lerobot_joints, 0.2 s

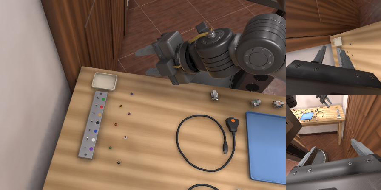R joints 88 40 -58 106 -64 36 -115, 479 -84 280, -18 83 -53, 95 28 12, 110. L joints 92 124 -79 132 -53 9 -4, 319 549 164, 71 -17 -69, -64 27 -72, 47. Torso joints 629. Camera 230 943 688, 11 -50 -86, -94 -32 7
{"right_j1.pos": 87.5, "right_j2.pos": 40.3, "right_j3.pos": -58.5, "right_j4.pos": 106.0, "right_j5.pos": -64.4, "right_j6.pos": 35.5, "right_j7.pos": -114.5, "right_grip.pos": 100, "left_j1.pos": 92.4, "left_j2.pos": 123.7, "left_j3.pos": -79.0, "left_j4.pos": 132.4, "left_j5.pos": -53.3, "left_j6.pos": 9.4, "left_j7.pos": -4.5, "left_grip.pos": 43, "t1.pos": 629.0}

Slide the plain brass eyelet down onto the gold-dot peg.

{"right_j1.pos": 87.5, "right_j2.pos": 40.3, "right_j3.pos": -58.5, "right_j4.pos": 106.0, "right_j5.pos": -64.4, "right_j6.pos": 35.5, "right_j7.pos": -114.6, "right_grip.pos": 100, "left_j1.pos": 90.2, "left_j2.pos": 121.2, "left_j3.pos": -80.4, "left_j4.pos": 131.8, "left_j5.pos": -53.7, "left_j6.pos": 4.5, "left_j7.pos": 15.9, "left_grip.pos": 33, "t1.pos": 628.8}
